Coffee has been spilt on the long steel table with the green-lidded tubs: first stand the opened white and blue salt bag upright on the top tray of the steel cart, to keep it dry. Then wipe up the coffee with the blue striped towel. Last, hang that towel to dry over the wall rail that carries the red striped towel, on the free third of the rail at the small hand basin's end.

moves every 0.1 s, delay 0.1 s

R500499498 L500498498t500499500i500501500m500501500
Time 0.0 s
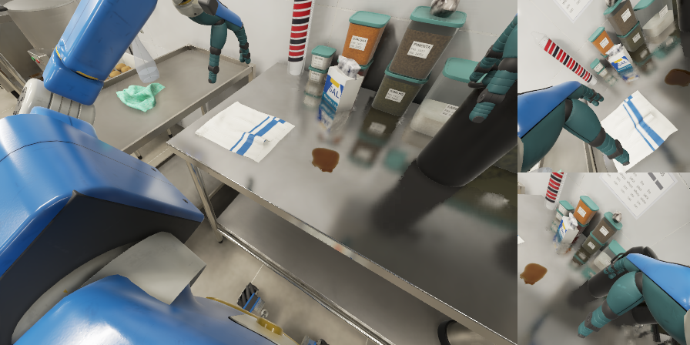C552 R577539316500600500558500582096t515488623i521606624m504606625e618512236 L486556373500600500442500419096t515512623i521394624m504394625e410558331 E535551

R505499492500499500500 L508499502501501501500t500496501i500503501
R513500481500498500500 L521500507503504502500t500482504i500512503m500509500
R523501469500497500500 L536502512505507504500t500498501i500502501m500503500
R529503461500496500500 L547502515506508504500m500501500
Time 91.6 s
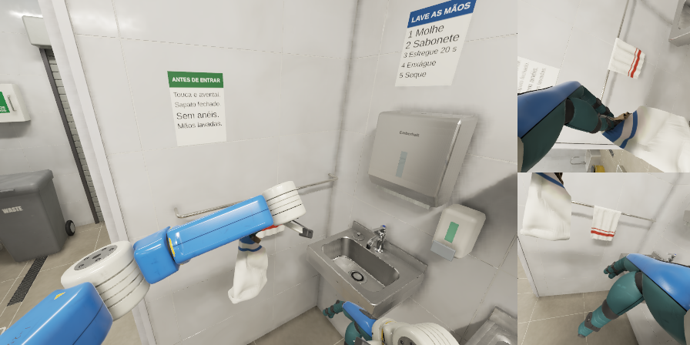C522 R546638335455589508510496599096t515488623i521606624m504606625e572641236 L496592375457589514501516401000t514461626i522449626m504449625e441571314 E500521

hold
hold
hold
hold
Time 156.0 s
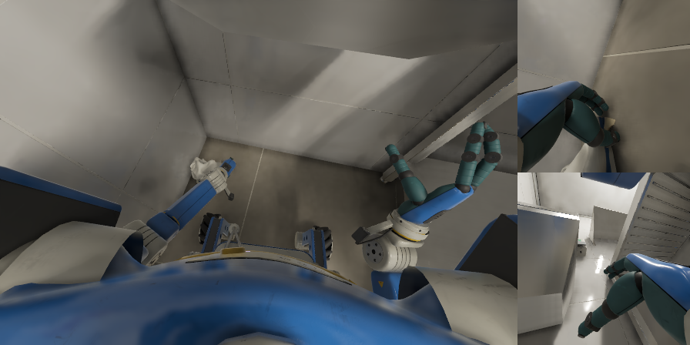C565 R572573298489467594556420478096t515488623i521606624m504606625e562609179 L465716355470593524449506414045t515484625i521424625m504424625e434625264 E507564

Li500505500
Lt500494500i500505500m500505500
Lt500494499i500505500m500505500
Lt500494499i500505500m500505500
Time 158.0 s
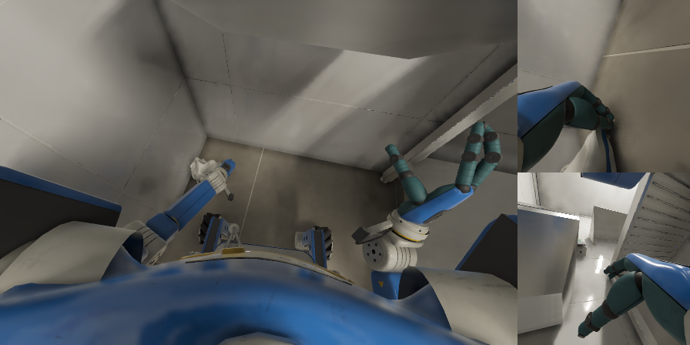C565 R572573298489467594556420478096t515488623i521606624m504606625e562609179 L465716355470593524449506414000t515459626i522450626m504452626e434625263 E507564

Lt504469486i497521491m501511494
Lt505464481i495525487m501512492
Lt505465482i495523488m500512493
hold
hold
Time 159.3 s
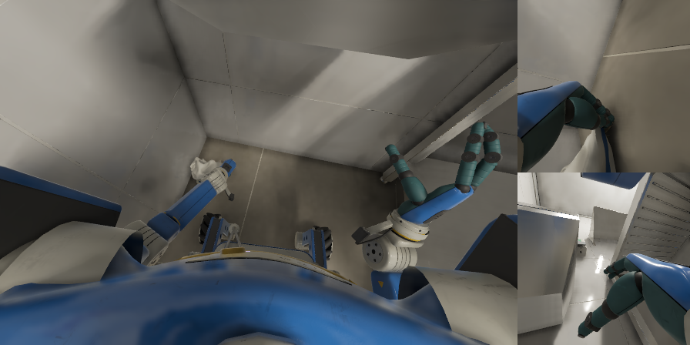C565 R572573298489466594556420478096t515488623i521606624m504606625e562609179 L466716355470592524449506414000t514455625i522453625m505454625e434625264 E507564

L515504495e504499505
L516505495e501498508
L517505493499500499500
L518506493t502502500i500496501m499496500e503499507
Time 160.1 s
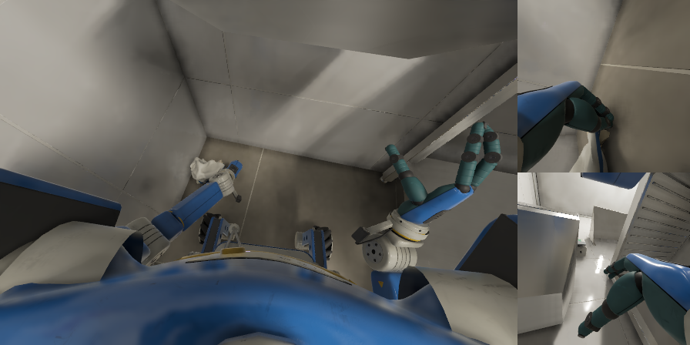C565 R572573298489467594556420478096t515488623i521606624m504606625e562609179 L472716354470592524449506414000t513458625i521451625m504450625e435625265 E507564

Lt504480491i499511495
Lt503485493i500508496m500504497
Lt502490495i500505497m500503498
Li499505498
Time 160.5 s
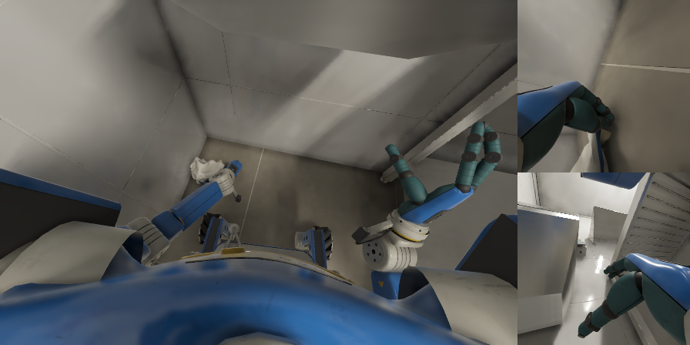C565 R572573298489466594556420478096t515488623i521606624m504606625e562609179 L472716354470592525449506414000t513455623i523451625m504450625e435625265 E507564

Lt501494497i499503499m500502499
L499499499499498500500t501500499i500499500m500500501
L499495501497493499500i500499500
L498490502495488498500
L499486504494484498500
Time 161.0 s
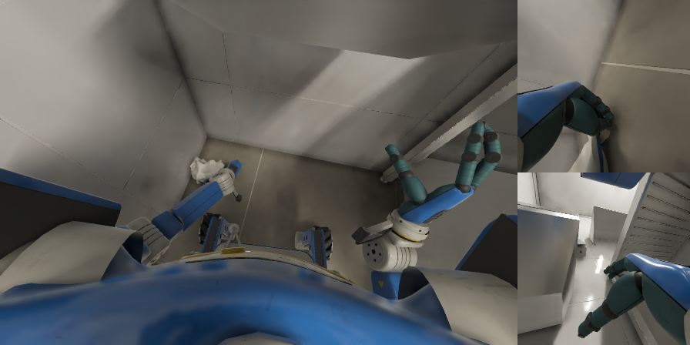C565 R572573298489467594556420478096t515488623i521606624m504606625e562609179 L471716354470593522452505412000t513457623i523449625m504450626e436625265 E507564

L496486504494482498500m500500499
L493487505494481498500e501498510
L489490504494481497500e493495516
L487492504493481497500m500501500e494494517
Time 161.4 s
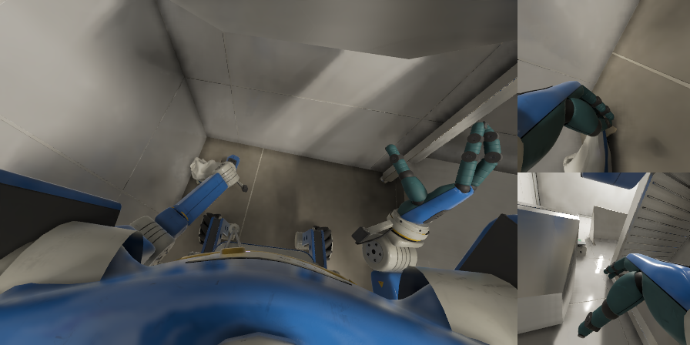C565 R572573298489467594556420478096t515488623i521606624m504606625e562609179 L470711355469595506474498403000t513457623i523449625m504449625e438625267 E507564

L486493504493482498500
L489493504495484498500
L491495502496488498500
L495497501498494499500
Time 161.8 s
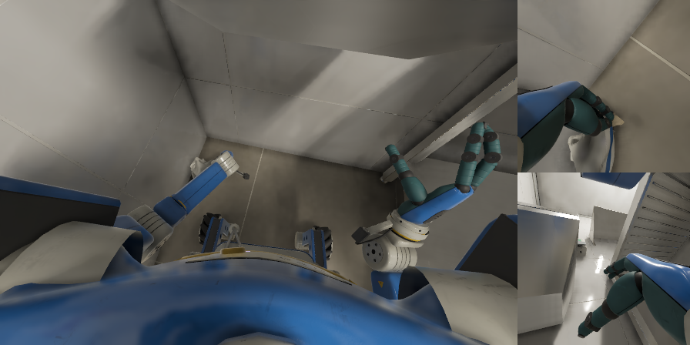C565 R572573298489467594556420478096t515488623i521606624m504606625e562609179 L465708356473596491499490400000t513457623i523449625m504450625e437623272 E507564

L498498500
Lt501498500i499501500
hold
Lt500499500i500501500m501501499
Lt508494499i501491502m500498501
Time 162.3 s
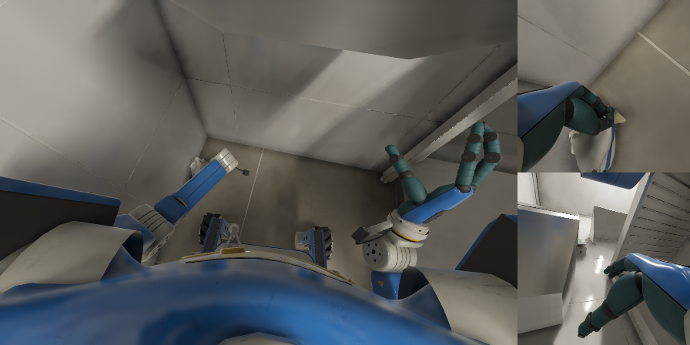C565 R572573298489467594556420478096t515488623i521606624m504606625e562609179 L464708356474596488504488401000t513457623i522449625m504450625e437623272 E507564

Lt530483492i505463503m499475507
Lt543471480i505432491m499441504
Lt538461467i505424472m500419487
Lt513457460i500449472m502427471
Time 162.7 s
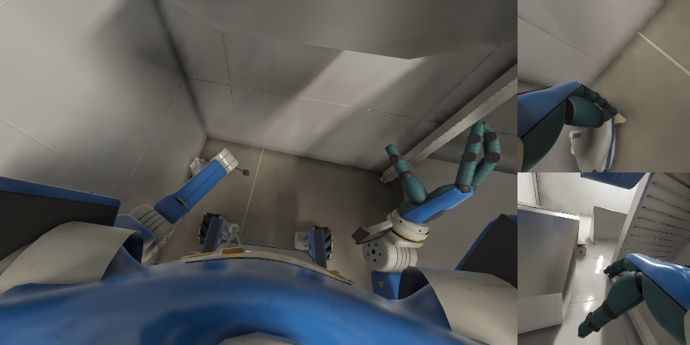C565 R572573298489467594556420478096t515488623i521606624m504606625e562609179 L464708356474596488504488401011t543442616i527410628m503421633e437623272 E507564

Lt499467467i499476481
Lt498484482m501490492
Lt498496496i497503504m500504503
Lt500509507i491530521m499531517
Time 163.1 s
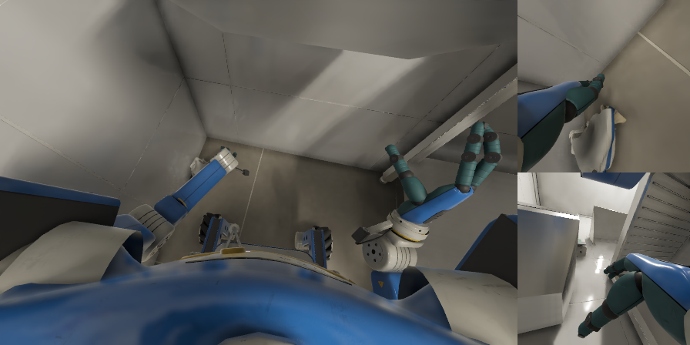C565 R572573298489467594556420478096t515488623i521606624m504606625e562609179 L464708356474596488504488401029t559399575i527359600m504351607e437623272 E507564

Lt492524514i489563528m500579508
Lt481538511i494580516m501591474
Lt468545499i499562503m502565450
Lt473533493i501531496
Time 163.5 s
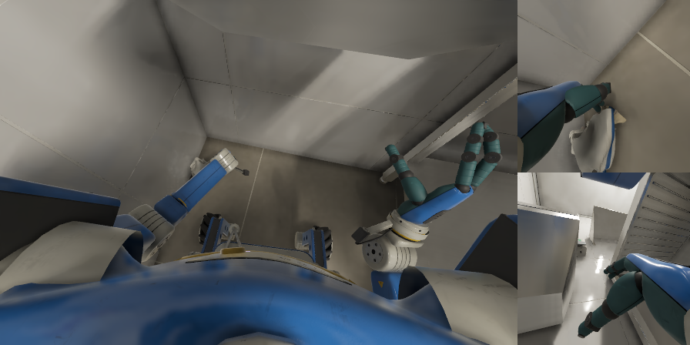C565 R572573298489467594556420478096t515488623i521606624m504606625e562609179 L464708356474596488504488401000t549421588i516420629m504432616e437623272 E507564

Lt485519494
Lt493505496i500502499m501501495
Lt498502498
L500502500t498502499i500501500m500500499
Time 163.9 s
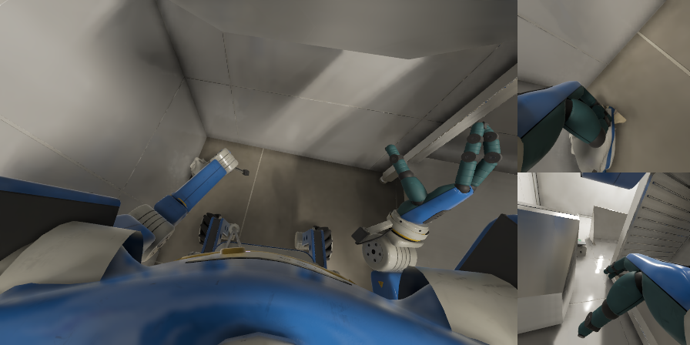C565 R572573298489467594556420478096t515488623i521606624m504606625e562609179 L464708356474596488504488401000t523454582i517451625m506457575e437623272 E507564

L500507500i500502499
L501511500i500501500
L501512500
L501512499
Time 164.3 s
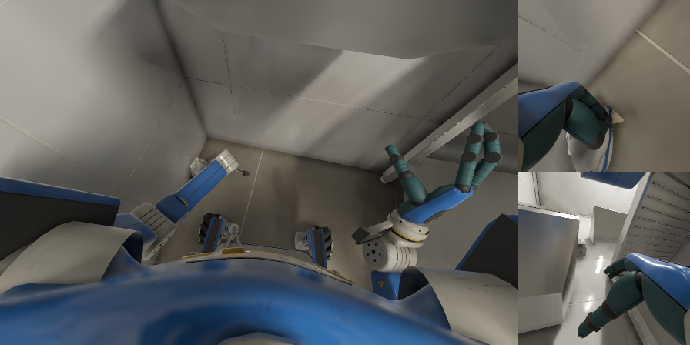C565 R572573298489467594556420478096t515488623i521606624m504606625e562609179 L464711356474596488504488401000t521455581i517453624m506457574e439623273 E507564

L501510499
L501506500
hold
hold
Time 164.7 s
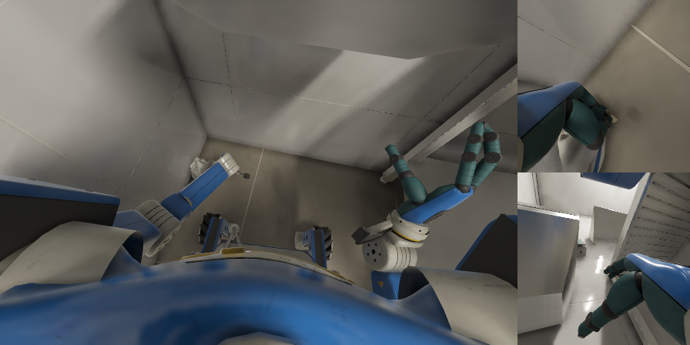C565 R572573298489467594556420478096t515488623i521606624m504606625e562609179 L464715356474596488504488401000t521456581i517452625m506457574e441623275 E507564

hold
L500499499
L499500499
L499501498
L499502498
L499502498
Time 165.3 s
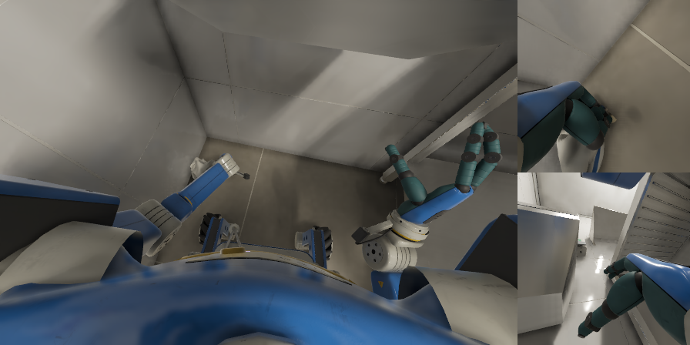C565 R572573298489467594556420478096t515488623i521606624m504606625e562609179 L464716355474596488504488401000t521456581i517452625m506457574e441623275 E507564

L499501499
L501501499
L506502497
L512502496
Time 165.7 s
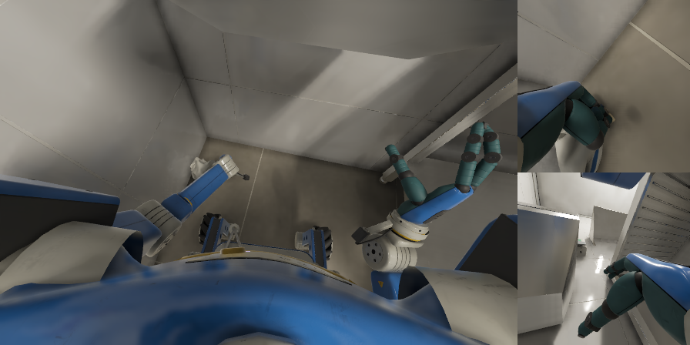C565 R572573298489467594556420478096t515488623i521606624m504606625e562609179 L464716355474596488504489401000t521456581i517452624m506457574e441623275 E507564

L516503495
L517503494
L518504494
L519504494
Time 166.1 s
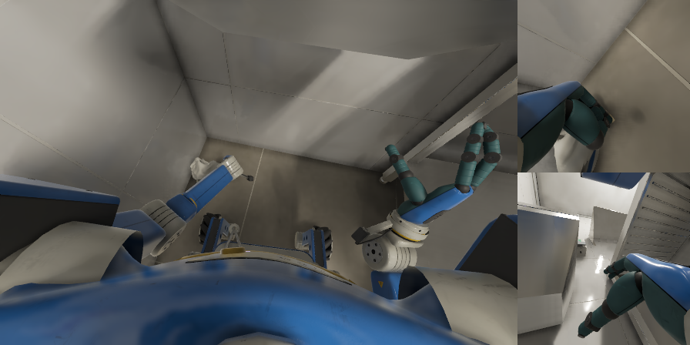C565 R572573298489466594556420478096t515488623i521606624m504606625e562609179 L469717354474596488504489401000t521456581i517452624m506457574e445623275 E507564

L520505493i500499500
L519505493
L520505493
L520505494i500497501
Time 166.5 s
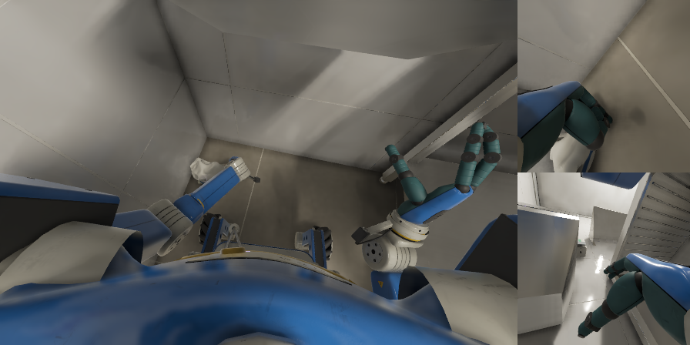C565 R572573298489466594556420478096t515488623i521606624m504606625e562609180 L474717353473596489504489401000t521456580i517454624m506457574e448623275 E507564

L520505494i500497501
L520505493
L519505493
L517505493
